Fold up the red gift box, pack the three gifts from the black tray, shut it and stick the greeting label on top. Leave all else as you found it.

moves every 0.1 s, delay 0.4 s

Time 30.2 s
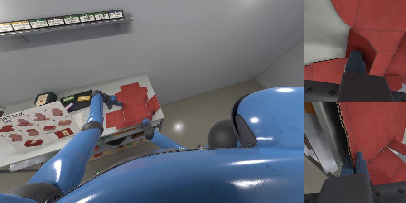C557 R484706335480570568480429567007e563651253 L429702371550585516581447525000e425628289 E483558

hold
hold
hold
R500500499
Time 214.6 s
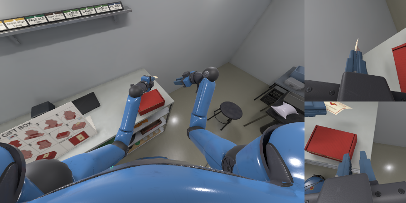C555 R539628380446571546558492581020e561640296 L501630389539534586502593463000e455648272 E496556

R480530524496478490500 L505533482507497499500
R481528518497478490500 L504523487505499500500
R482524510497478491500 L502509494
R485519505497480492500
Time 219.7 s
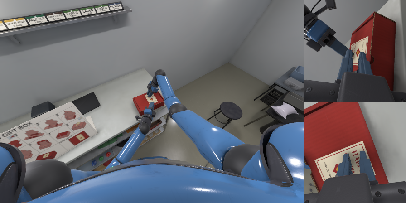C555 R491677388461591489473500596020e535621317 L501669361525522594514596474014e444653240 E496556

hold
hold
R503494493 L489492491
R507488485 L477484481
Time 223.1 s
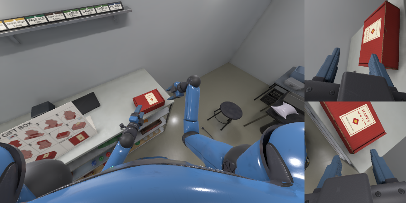C555 R529650369452584526490465593060e555645288 L481652340525522594514596474060e431647214 E496556

hold
hold
hold
hold
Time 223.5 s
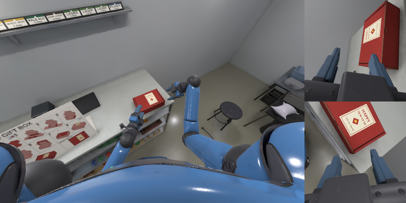C555 R529650369452584526490466593060e555645288 L481652340525522594514596474060e431647213 E496556

hold
hold
hold
hold
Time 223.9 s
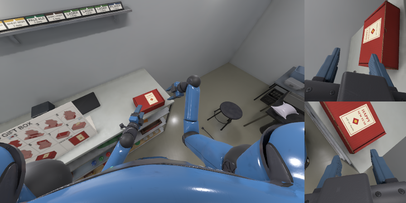C555 R529650369452584526490465593060e555645288 L481652340525522594514596474060e431647213 E496556

done
